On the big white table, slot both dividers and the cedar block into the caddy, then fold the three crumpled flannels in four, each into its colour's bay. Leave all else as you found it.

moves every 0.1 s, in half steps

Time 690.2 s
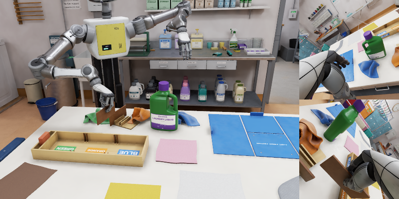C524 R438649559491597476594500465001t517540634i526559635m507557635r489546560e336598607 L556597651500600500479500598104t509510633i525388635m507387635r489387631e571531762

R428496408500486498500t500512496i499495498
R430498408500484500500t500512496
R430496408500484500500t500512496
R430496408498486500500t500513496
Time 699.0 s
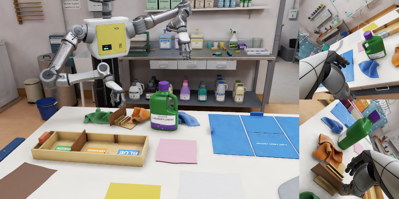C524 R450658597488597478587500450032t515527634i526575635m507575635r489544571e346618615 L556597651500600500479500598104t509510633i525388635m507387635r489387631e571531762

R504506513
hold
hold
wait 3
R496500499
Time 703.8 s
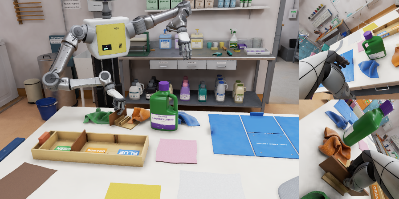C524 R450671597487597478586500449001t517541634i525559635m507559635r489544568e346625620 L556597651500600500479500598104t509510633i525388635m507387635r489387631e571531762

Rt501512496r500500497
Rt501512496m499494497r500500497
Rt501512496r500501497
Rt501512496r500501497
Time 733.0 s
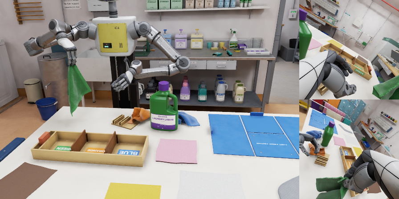C524 R389592608500600500567500426001t516537635i522554636m507553636r489551632e305579672 L444635621415543469465500594032t515473634i525425635m506425636r489425631e561621683

Rt503525491
Rt503525491
Rt503525491
Rt503525491
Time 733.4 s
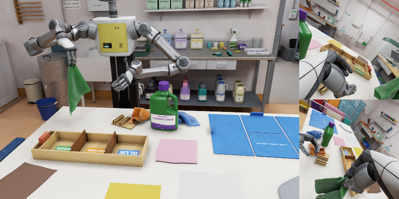C524 R389592608500600500567500426001t516537635i522554636m507553636r489551632e305579672 L444635621415543469465500594032t515473634i525425635m506425636r489425631e561621683

Rt503525491
Rt503525491
Rt503525491
Rt503525491
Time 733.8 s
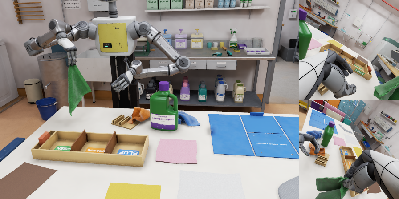C524 R389592608500600500567500426001t516537635i522554636m507553636r489551632e305579672 L444635621415543469465500594032t515473634i525425635m506425636r489425631e561621683

Rt503525491
Rt503525491
Rt503525491
Rt503525491
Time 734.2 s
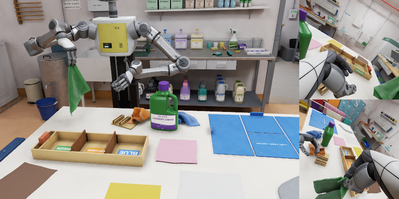C524 R389592608500600500567500426001t516537635i522554636m507553636r489551632e305579672 L444635621415543469465500594032t515473634i525425635m506425636r489425631e561621683

Rt503525491
Rt503525491
Rt503525491
Rt503525491
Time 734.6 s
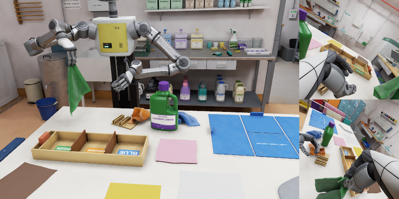C524 R389592608500600500567500426001t516537635i522554636m507553636r489551632e305579672 L444635621415543469465500594032t515473634i525425635m506425636r489425631e561621683

Rt503525491
Rt503525491
Rt503525491
Rt503525491
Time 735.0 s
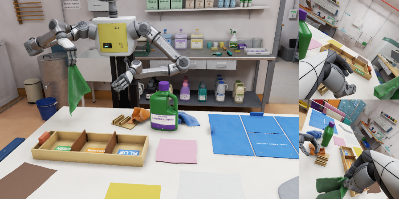C524 R389592608500600500567500426001t516537635i522554636m507553636r489551632e305579672 L444635621415543469465500594032t515473634i525425635m506425636r489425631e561621683

Rt503525491
Rt503525491
Rt503525491
Rt503525491
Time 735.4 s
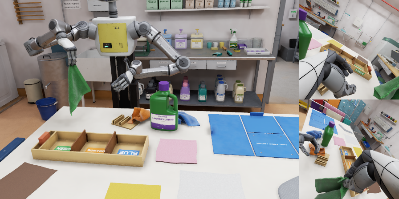C524 R389592608500600500567500426001t516537635i522554636m507553636r489551632e305579672 L444635621415543469465500594032t515473634i525425635m506425636r489425631e561621683

Rt503525491
Rt503525491
Rt503525491
Rt503525491
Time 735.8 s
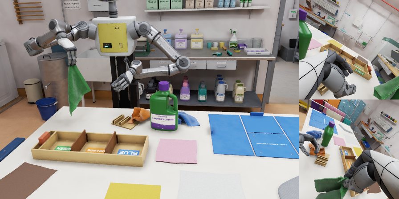C524 R389592608500600500567500426001t516537635i522554636m507553636r489551632e305579672 L444635621415543469465500594032t515473634i525425635m506425636r489425631e561621683

Rt503525491
Rt503525491
Rt503525491 L499498503t500501500i500499500m500499499r500499500
Rt503525491 L488498503499506498500e495506498
Rt503525491 L473500503499514498500e489510494
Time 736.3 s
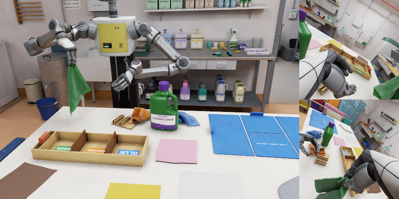C524 R389592608500600500567500426001t516537635i522554636m507553636r489551632e305579672 L443635621415543470467500594033t515474634i525425635m506424635r489424631e560622683

Rt503525491 L451500502500526496500e482500471
Rt503525491 L431500502502536495500e476484441
Rt503525491 L421502500502534495500e465484428
Rt503525491 L421506500500526496500e454492433
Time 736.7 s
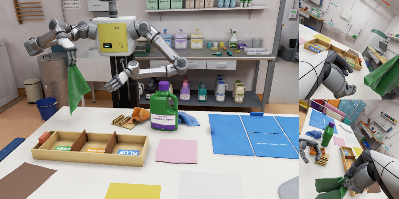C524 R389592609500600500567500426001t516537635i522554636m507553636r489551632e305579672 L432636622412546486485500599034t515474634i525424635m506424635r489424631e555621674

Rt503525491 L426506502501516497500e448506447
Rt503525491 L433506502e443518460
Rt503525491 L441506500e442522469
Rt503525491 L445504500e445520474
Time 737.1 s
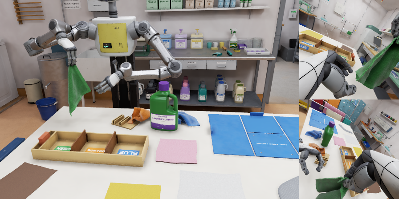C524 R388592608500600500567500426001t516537635i522554636m507553636r489551632e305579672 L416638622412547495494499600034t515474634i525424635m506424635r489424631e544624665

Rt503525491 L449502499e448516477
Rt503525491 L452500500e451514478
Rt503525491 L456498500e453512479
Rt503525491 L461498500e457510482
